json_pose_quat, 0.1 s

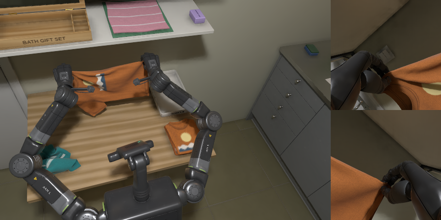R 725 -171 357, 71 -1 -71, 71 0 71, 0, tips 16 46 121, 22 60 126, 5 58 125, -13 53 122, -28 55 109. L 727 197 356, 70 0 -71, -71 0 -70, 0, tips 16 -45 122, 20 -59 125, 4 -59 125, -13 -53 122, -27 -56 109. Base. Camera -260 124 1244, 58 -26 -77, -31 -95 9
{"right": {"position": [0.725, -0.171, 0.357], "rotation": [0.273, 0.654, 0.653, 0.269], "gripper": 0.000, "thumb": [0.016, 0.046, 0.121], "index": [0.022, 0.060, 0.126], "middle": [0.005, 0.058, 0.125], "ring": [-0.013, 0.053, 0.122], "little": [-0.028, 0.055, 0.109]}, "left": {"position": [0.727, 0.197, 0.356], "rotation": [0.270, -0.652, 0.655, -0.269], "gripper": 0.000, "thumb": [0.016, -0.045, 0.122], "index": [0.020, -0.059, 0.125], "middle": [0.004, -0.059, 0.125], "ring": [-0.013, -0.053, 0.122], "little": [-0.027, -0.056, 0.109]}, "base": [0.000, 0.000, 0.000]}

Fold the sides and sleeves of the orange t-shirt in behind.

{"right": {"position": [0.756, -0.171, 0.368], "rotation": [0.293, 0.647, 0.643, 0.289], "thumb": [0.019, 0.067, 0.110], "index": [0.021, 0.043, 0.119], "middle": [0.005, 0.050, 0.121]}, "left": {"position": [0.757, 0.198, 0.367], "rotation": [0.289, -0.644, 0.646, -0.291], "thumb": [0.019, -0.067, 0.111], "index": [0.020, -0.043, 0.119], "middle": [0.004, -0.051, 0.122]}}
